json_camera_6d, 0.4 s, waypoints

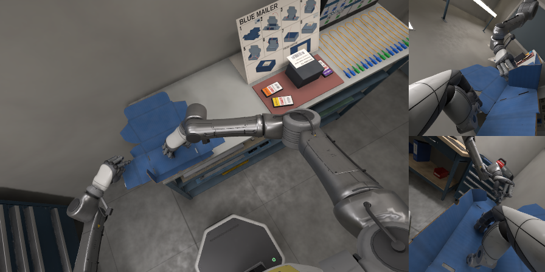R -106 65 938, 7 36 93, -89 44 -10, 59, tips 12 13 134, 25 89 135, 7 89 135, -11 89 131. L -325 113 902, 38 -34 86, -28 85 46, 0, tips 23 -48 87, 19 -51 134, 6 -47 80, -11 -43 71. Base. Camera 1786, -7 -36 -93
{"right": {"position": [-0.106, 0.065, 0.938], "rotation": [0.443, 0.824, -0.352, -0.894, 0.436, -0.105], "gripper": 0.059, "thumb": [0.012, 0.013, 0.134], "index": [0.025, 0.089, 0.135], "middle": [0.007, 0.089, 0.135], "ring": [-0.011, 0.089, 0.131]}, "left": {"position": [-0.325, 0.113, 0.902], "rotation": [0.881, 0.412, -0.231, -0.275, 0.845, 0.458], "gripper": 0.000, "thumb": [0.023, -0.048, 0.087], "index": [0.019, -0.051, 0.134], "middle": [0.006, -0.047, 0.080], "ring": [-0.011, -0.043, 0.071]}, "base": [0.000, 0.000, 0.000]}

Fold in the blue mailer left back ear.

{"right": {"position": [-0.104, 0.068, 0.943], "rotation": [0.444, 0.821, -0.358, -0.893, 0.436, -0.110], "gripper": 0.059, "thumb": [0.012, 0.014, 0.134], "index": [0.025, 0.089, 0.135], "middle": [0.007, 0.090, 0.135], "ring": [-0.011, 0.089, 0.131]}, "left": {"position": [-0.342, 0.058, 0.937], "rotation": [0.883, 0.409, -0.232, -0.254, 0.830, 0.496], "gripper": 0.000, "thumb": [0.023, -0.048, 0.087], "index": [0.019, -0.051, 0.134], "middle": [0.007, -0.047, 0.080], "ring": [-0.011, -0.043, 0.071]}, "base": [0.000, 0.000, 0.000]}
